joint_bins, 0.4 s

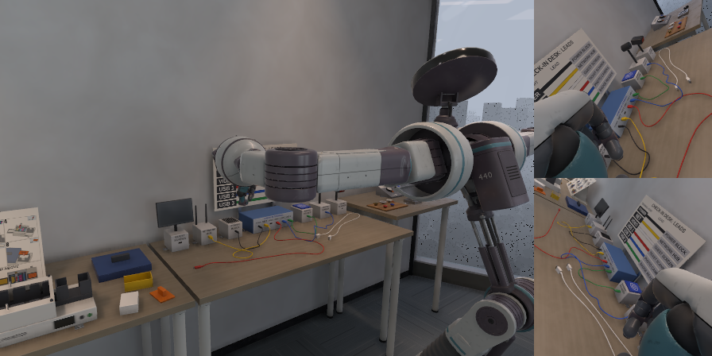R joints 61 95 -42 107 127 -49 -54, 593 -493 1087, 16 11 -98, 60 78 18, 9, tips 24 37 133, 26 80 135, 8 54 93. L joints 91 93 -70 107 -57 52 130, 595 492 1087, 14 -10 -98, -60 78 -17, 9, tips 24 -38 133, 26 -80 135, 9 -54 93. Torso joints 482. Base. Camera -512 1153 1425, 81 -55 -18, -56 -83 0

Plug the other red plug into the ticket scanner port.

128 128 128 128 128 128 128 20 128 128 128 128 128 128 128 128 128 128 128 128 128 128 128 128 19 128 128 128 128 128 128 128 128 128 128 136 184 128
